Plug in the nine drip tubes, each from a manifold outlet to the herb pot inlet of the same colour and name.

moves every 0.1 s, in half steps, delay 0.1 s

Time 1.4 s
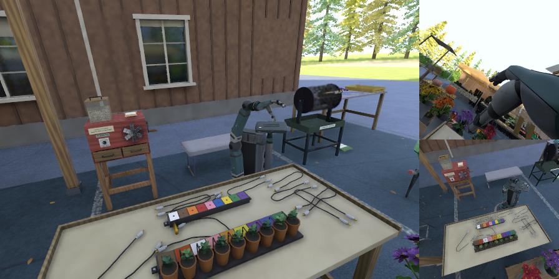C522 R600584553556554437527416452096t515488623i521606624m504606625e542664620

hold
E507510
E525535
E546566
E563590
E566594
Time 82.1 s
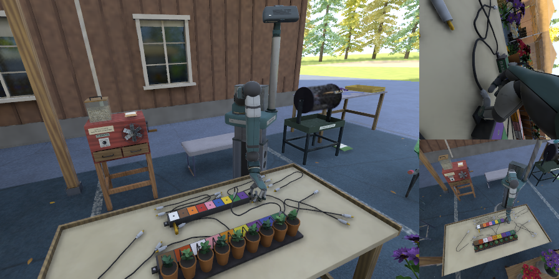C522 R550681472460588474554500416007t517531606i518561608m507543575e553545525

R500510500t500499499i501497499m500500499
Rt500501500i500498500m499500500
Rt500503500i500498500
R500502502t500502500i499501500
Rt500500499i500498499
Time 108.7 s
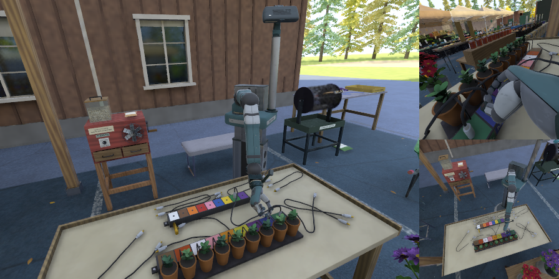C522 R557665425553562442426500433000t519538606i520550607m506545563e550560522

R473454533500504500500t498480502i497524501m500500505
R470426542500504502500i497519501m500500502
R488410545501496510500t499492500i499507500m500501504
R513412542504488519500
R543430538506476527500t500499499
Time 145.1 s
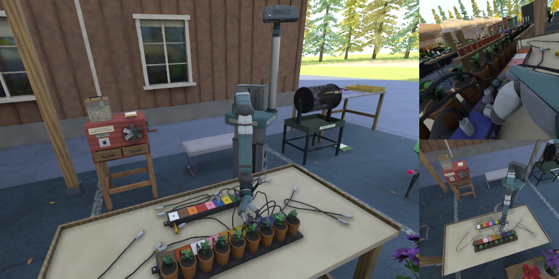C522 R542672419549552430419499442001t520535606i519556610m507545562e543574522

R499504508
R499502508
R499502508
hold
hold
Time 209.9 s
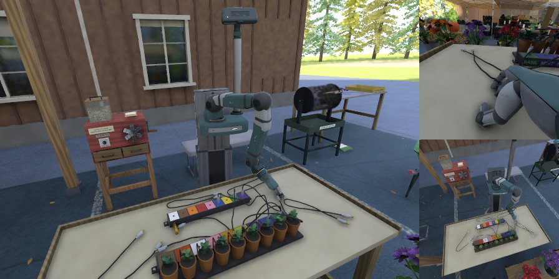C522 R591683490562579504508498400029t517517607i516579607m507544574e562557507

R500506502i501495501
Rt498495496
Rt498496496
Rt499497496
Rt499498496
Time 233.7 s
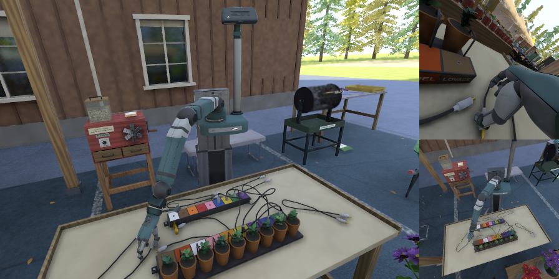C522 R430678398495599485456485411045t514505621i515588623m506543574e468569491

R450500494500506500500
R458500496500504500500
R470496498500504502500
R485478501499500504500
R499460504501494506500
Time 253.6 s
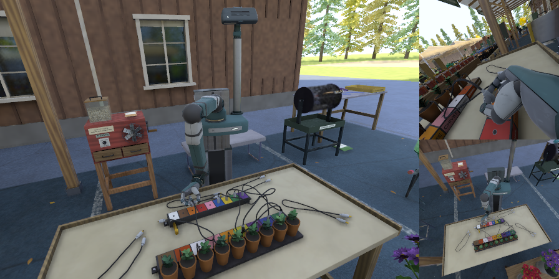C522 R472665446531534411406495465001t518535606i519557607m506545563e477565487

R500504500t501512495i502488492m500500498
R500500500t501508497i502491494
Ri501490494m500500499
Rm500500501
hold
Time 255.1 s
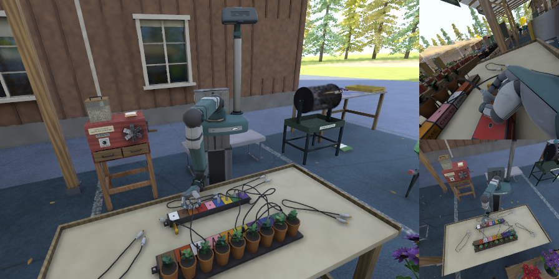C522 R472669445531534411407495465002t520535606i518557608m506545562e477569487

R494506519500502500500t499516491i502485489
R496506509t501518490i499483488
R497506504t503519489i503481486
Rt502520488i504480485
hold
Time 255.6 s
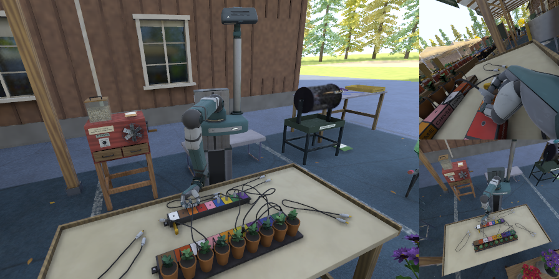C522 R471670448530534411406494466001t519535606i518557608m506545562e475570488

hold
R500496500
R500490498
R507484487
R512484480500496500500t501516491i503483488
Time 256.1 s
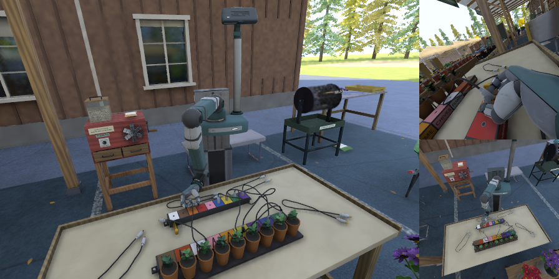C522 R471669448530535411406495466001t519535606i519557608m506545562e475569488

R509488483t501512494i502486491m500500499
R503494493t501508497i502490494
Rt501510495i502488492
Rt501513493i501486490m500500501
Rt502515492i502484489
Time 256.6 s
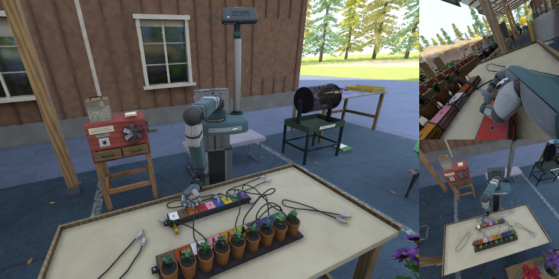C522 R472667445532535412407495465002t518535606i520557608m506545561e477566487

R502502500t502517490i504483487
R502510502497498506500t502519489i504481486
R502518502496498509500t502520488i505480485
R502514502497498507500
R500508500
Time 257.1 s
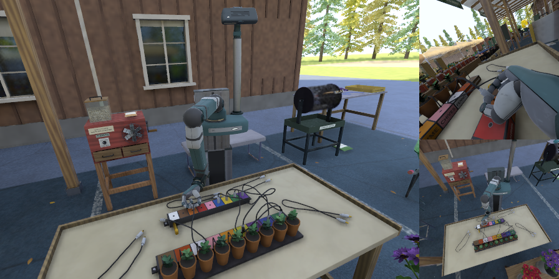C522 R473669446531534411407491464001t519535606i519557608m506545562e477570487

R500506500t502516491i504483488
R500508502500500500500t501512494i503487491m500500499
R497510507500502500500t500508497i502490494
R493510513t500510495i503488492
R493508517t500513494i503486491
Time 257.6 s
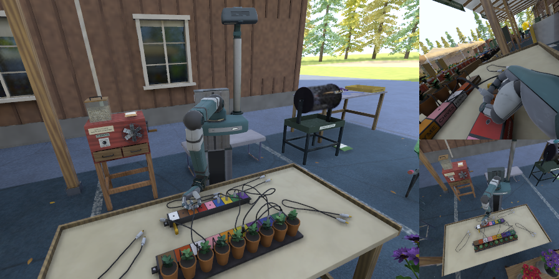C522 R473671446531534411407489464002t520535606i518557608m506545562e477572487

R493504515500502500500t500516491i503485489m500500501
R494504509500502500500t501518490i504483488
Rt501520488i504481486
R498502500
hold
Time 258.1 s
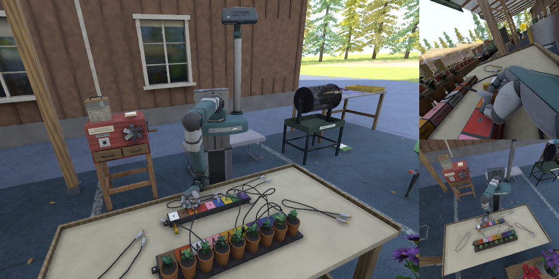C522 R471672449529534411407489466002t519535607i519557608m506545562e475574488

Rt502521487i505480485
Rt502519489i504482487
Rt502521487i505480485
R500496500i505481485
R502490498t501520488i504481486
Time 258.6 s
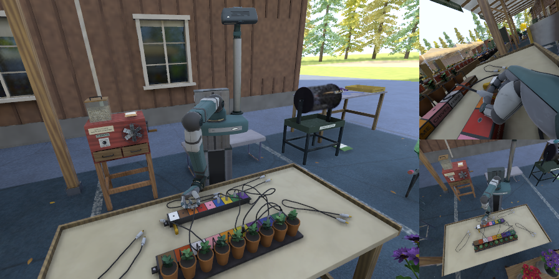C522 R471672449529534411407489466002t519535607i518557608m506545562e475574488

R506484491500498500500t501517490i504483488
R510482480500496500500t501513493i503486491m500500499
R508488479t500509495i502490493
Ri502490494
hold
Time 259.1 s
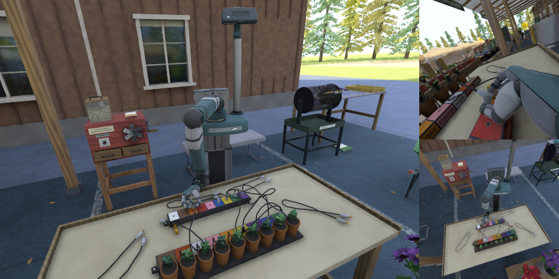C522 R472669446531534411407489464002t518534607i518557608m506545562e477570487

R500498500
hold
R500492500
R500480500502500502500
R499468494508496514500
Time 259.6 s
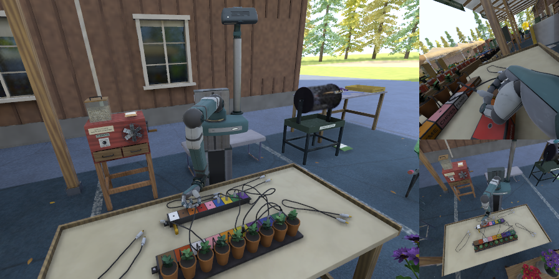C522 R472668446531534411407489464002t518534606i518557608m506545561e477569487

R498462489515494525500
R497464483523490537500
R496472479530484547500
R497480475533480551500
R497482475535478552500
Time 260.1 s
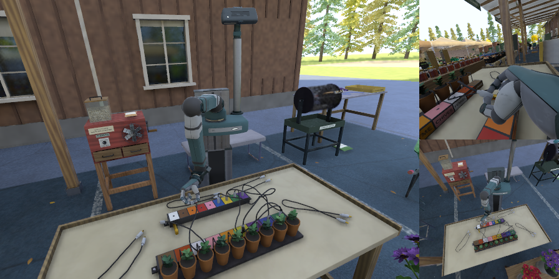C522 R471660443525555420415473454002t518534606i518557608m506545561e477554488

R499482475535476552500
R499482475532474553500m500500501
R501488476532472553500
R501492476531470551500
R505500476531468551500
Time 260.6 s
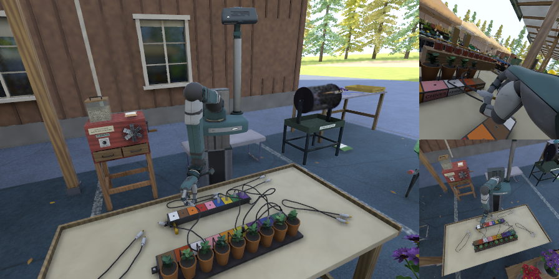C522 R470658437507583445446457428002t518534606i518557608m506545562e480539492

R507506477529466550500
R508510479527464550500
R510512480525462550500
R510514480525462550500
R510514480523460549500
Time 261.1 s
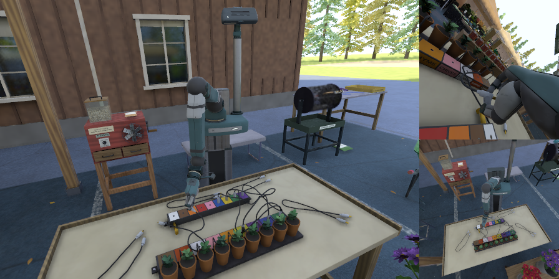C522 R470660432479592466491463407002t518534606i518557608m506545562e484534493

R510516482523460549500
R509518483523458547500
R509526483520462543500
R511538484515466536500t501510495
R509554487510476524500t501511494i502489493
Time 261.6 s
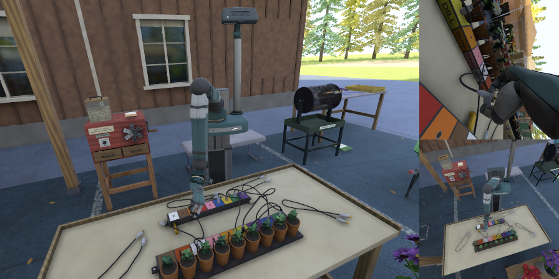C522 R472664428452583471536489407002t518534606i518557608m506545562e488536491

R506566491506488511500t501510495i502490494
R500564492503496505500i502491494
R491556492i502490494
R489540492500502500500t501509496i502491494
R491526494
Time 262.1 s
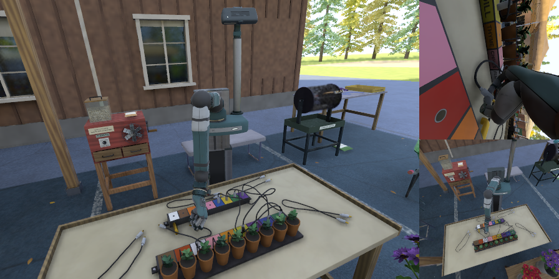C522 R471679425446578470547499412002t518534606i518557608m506545562e488550486

R494512499
hold
Rt501511495i502489493
Rt501513494i503487492
Rt501514493
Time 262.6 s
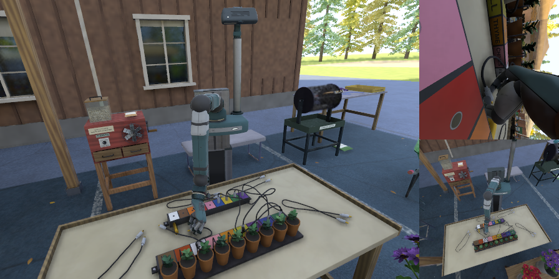C522 R470682424446578470546499411003t518534606i518558607m506545562e487554486

Rt500506498i501494497
Rt500499500i500501500
R498500500t501497501i500503500
Rt500495501i499504500
R498500500t500494502i499506500m500499504
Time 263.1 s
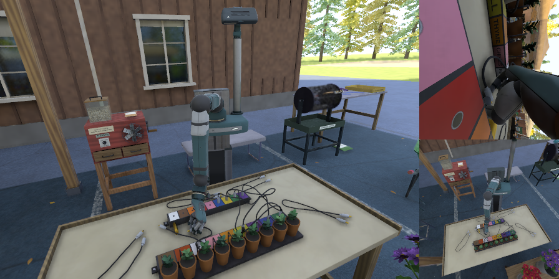C522 R470682424446579471546499411005t518533606i518559608m506545562e487554486

Rt499494501m500499506
Rt500496500
Rt500497499m500500506
Rm500500506
Rt500500499m500499505
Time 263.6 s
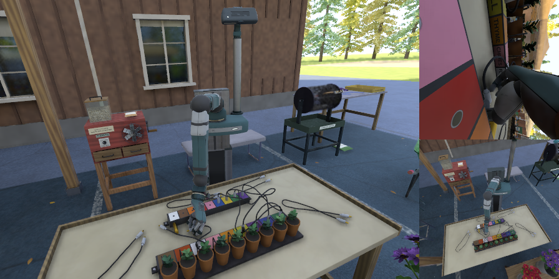C522 R470682424445578471546499411014t517526607i517565608m506544569e487554486

Rt500503500
hold
R506500503m500500501
R513500507
R511500504500498500500
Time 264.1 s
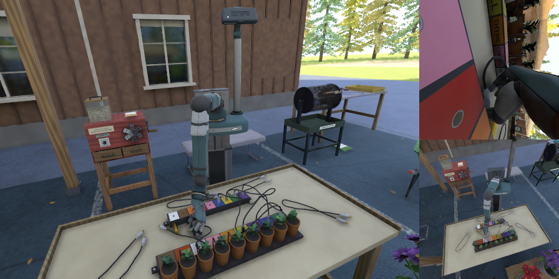C522 R470682425446578470546499411011t517528607i517565608m506543574e487554486

R508500502
R502502500
hold
Rt500502500i500498500
Rt501504500i501495500
hold
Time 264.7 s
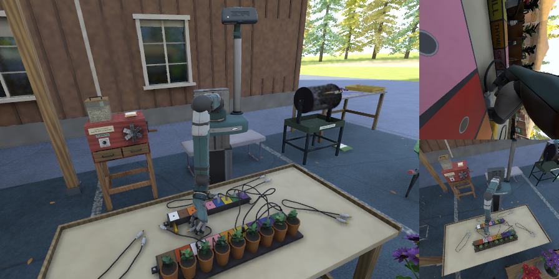C522 R472683425446578470547499412011t517529606i517565608m506543574e488553486

Rt500498500i500495500
Rt500499500i500499500
Rt500502499i500498499m500500499
Rt501506498i501496498m500500497
Rt501506498i501495498
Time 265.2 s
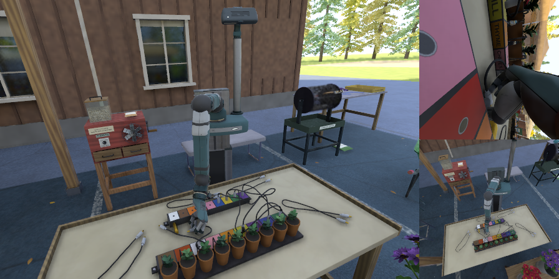C522 R472682425446579470547499412007t517530606i518560608m506543574e488553486

Rm500500497
Rt500502500i500498500m500500497
R500502500t500501500i500499500m500500497
Rm500500497
Ri500498499m500500497
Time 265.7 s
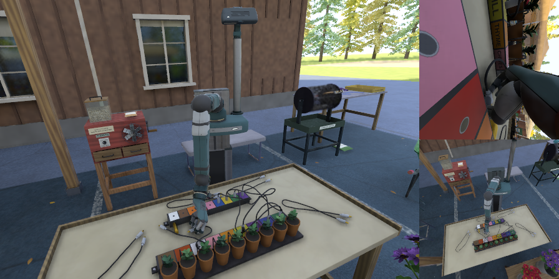C522 R472683425446579470547499412003t517534606i518559607m507543568e488554486

Rt500502499
Ri501497499m500501498
Rt501503498i501496498m500501498
R500502498t501509495i502490495m500501499
Rt502517491i503484490
Rt503520488i504481487m500500499
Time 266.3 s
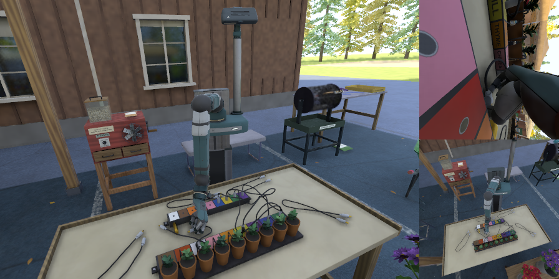C522 R472683425446579470547499412003t518534606i519559607m507544565e488554486

Rt503521487i504480487
R498490500t503522487m500500498
R496474499498502498500
R488450500495510493500t503520488i504482488
R480430500493516484500t502516491i503485491m500501498
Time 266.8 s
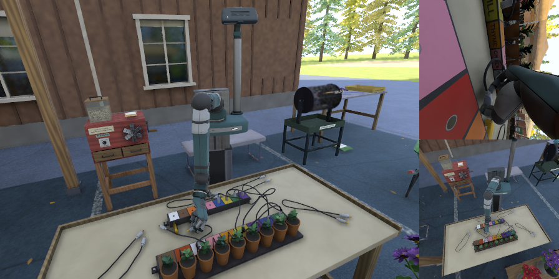C522 R472679425446579470546498411003t518534607i519558608m507545563e488551486

R477430504490526476500t501512493i502489493
R480444508486534465500t501510494i502490494
R486458511484540458500t501511494
R489468514481542453500t501510494m500500501
R493474517479542451500
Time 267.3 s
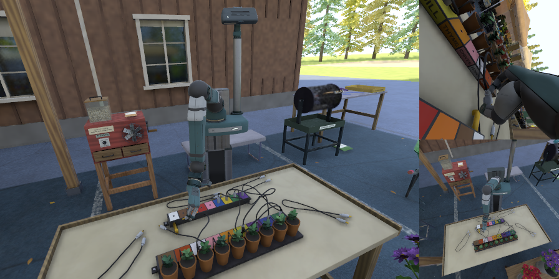C522 R468665427463589473516478404003t518534607i518558608m507545562e485538491

R494476519479540451500
R494476519477540451500
R494480519477540451500
R496484522477538449500t500511494
R497490524475536448500
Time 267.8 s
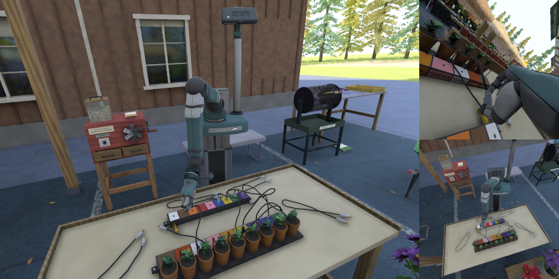C522 R468659432494593463468463413003t518534606i518558608m507545562e482534493

R499496526475536448500t501513493i503488493
R501502529473534448500t501515491i503486491
R501506529473534448500t502516491i502485490
R503506529473532448500t503513493i498487492
R503508529473530448500t504511494i501488492
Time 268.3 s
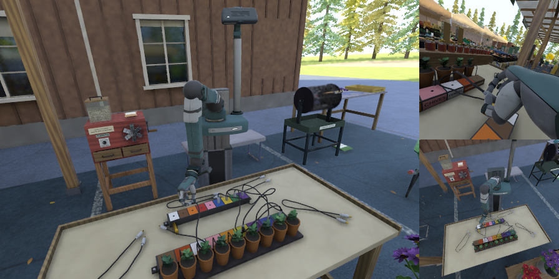C522 R469658438519578441427471438001t516535605i519557608m507545562e479538493

R504510531473530448500t502509496i502490494
R504522531475526450500
R504536531478522455500t501509496i502491495
R504540523484516468500
R503534517489510482500
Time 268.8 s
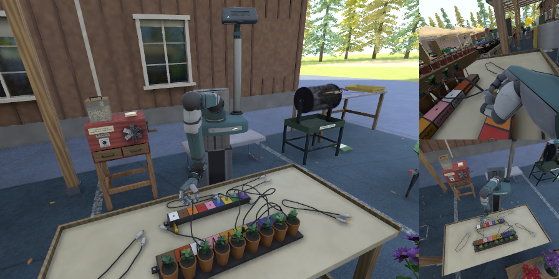C522 R471662445531552420408496461002t517535605i518557608m507545562e477550490

R502522509
R499510504498502498500
hold
hold
R502502498487502495500
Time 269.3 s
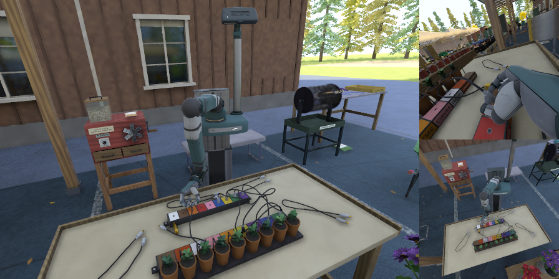C522 R471666446532547418407500464002t517535605i519557608m507545562e476557488

R504506499472506488500
R504508499464506485500t502510496i502490494
R502506498466504487500t502508496
R502504500477502491500
hold
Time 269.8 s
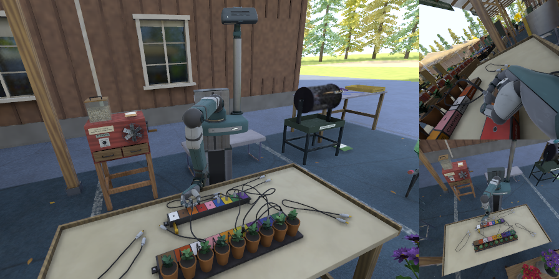C522 R472667445532523408405501467002t518535606i520557608m507545562e477569487

hold
hold
R499500504500500500500
R499500506
R499502504
R500504502
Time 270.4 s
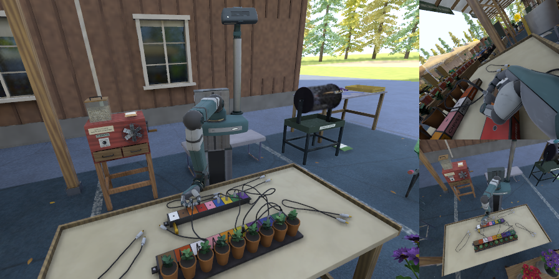C522 R472667446532521407405501468002t518535605i521557608m507545562e477572487

R500508500
R500510500
hold
hold
R500502500t502511495i501489492
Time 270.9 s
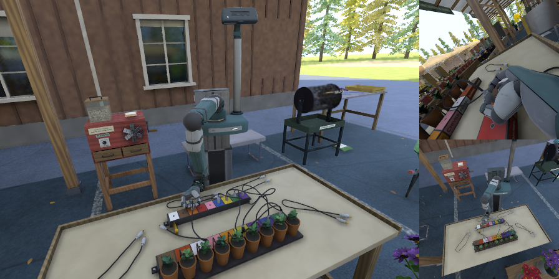C522 R472668446532521407405501468002t518535605i521557608m507545562e477573487

Rt502513494i501487491
R500500500500500500500
R496500499504500503500t501511495i496489492
R496502501506500503500t502513494i501487491
R497502507t502515493i503485490
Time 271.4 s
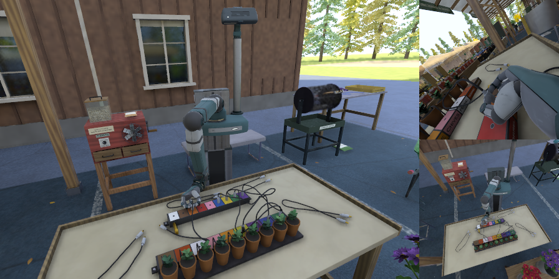C522 R472668446532522408405500468002t518535605i518557608m507545562e476573487

R496502511504502501500t502517491i503483488
R496504509507500503500t502519489i503481486
R499506506515498505500t502520488i504480485
R501506504519498506500
R501504504517498505500
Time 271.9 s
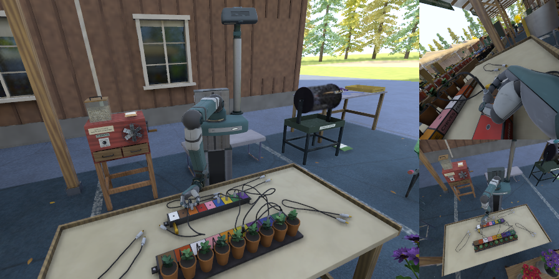C522 R471669447531529409405500468001t520535606i519558608m507545562e476570488

R501502504511498504500
hold
R503502505
hold
hold
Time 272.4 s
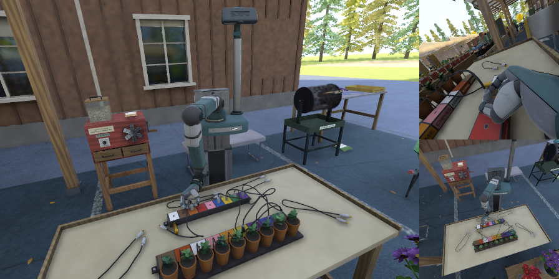C522 R471670447531537412406499467001t521535606i518558608m507545562e475567488

hold
hold
R503504505509498504500
R504504503517494509500t500519488i505480484
R503504505520494512500
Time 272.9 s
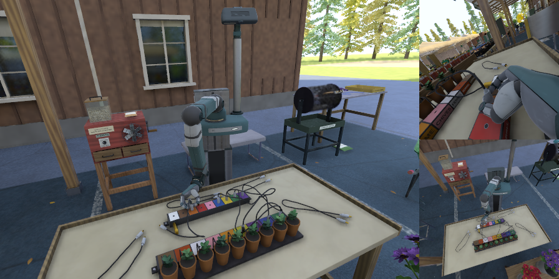C522 R471670447531539413406499466001t521535606i518558608m507545562e476566488

R503504507522492512500
R501504506522492512500
R501504506520492512500
R500506508
R502510509
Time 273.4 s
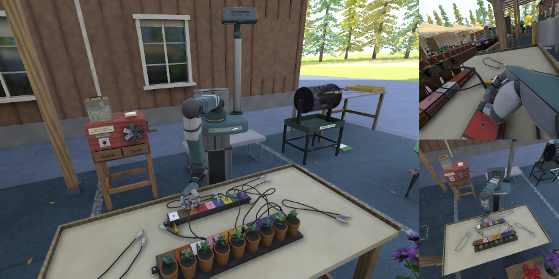C522 R471671447531557423409495459002t521535606i518558608m507545562e476558488

R504516509
R505522507
R505522507502500500500t499518489i505479483
R504526509t500520488i505480486
R504528509504500499500
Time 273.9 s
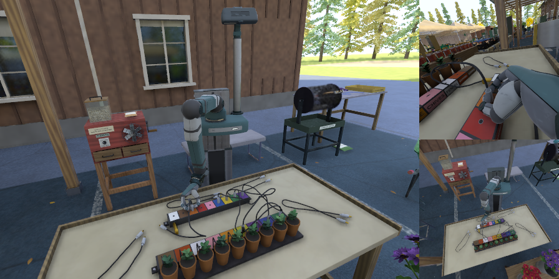C522 R471672447531558424409493458001t521536605i519558608m507545562e476559488

hold
R502504509
R503494507
R501492506
hold
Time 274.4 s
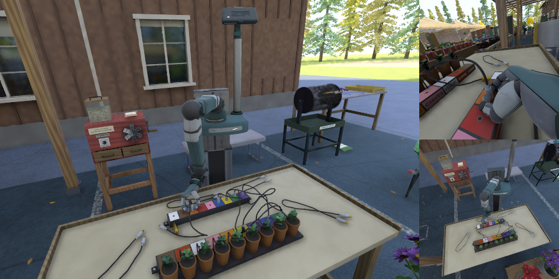C522 R471674448531559425409494458000t521537605i518558609m507546562e476560488

hold
hold
hold
R501498504t500510494i503489493
R500498508t501500500i500499500
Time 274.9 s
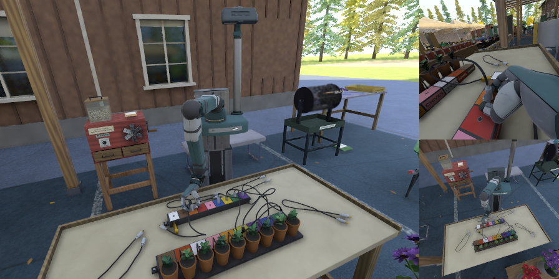C522 R471674448531559425409495458000t521536606i518558609m507546562e476559488

R497488518500502500500t500498500i499502500
R490472529500504500500t500496500i498504499
R484448540500506500500t498490500i498511498m500499503
R478428541504506503500t496480505i497521501m500499506
R468418518512502511500t495484504
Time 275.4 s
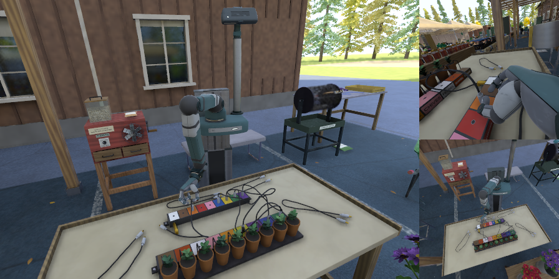C522 R469666454528560425408495462011t520529606i517566608m507545564e474554490

R460422486521494518500t496489502i498511502m500500506
R452444454534484525500t498495500m500500505
R446466430541476530500t499497500m500499505
R441482417545470533500
R437492414547466532500i500499500
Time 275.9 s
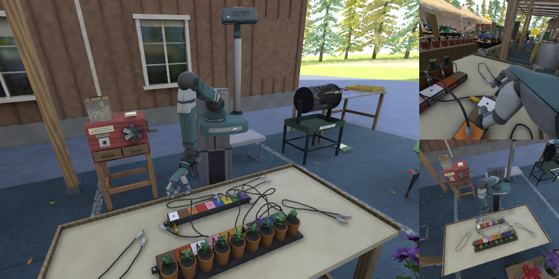C522 R457652446521582446415487449033t516514610i515581611m507544573e472529500

R439504417545464529500m500500501
R442520423542464526500
R450546433537466521500
R458564445529470518500
R469560461520478512500
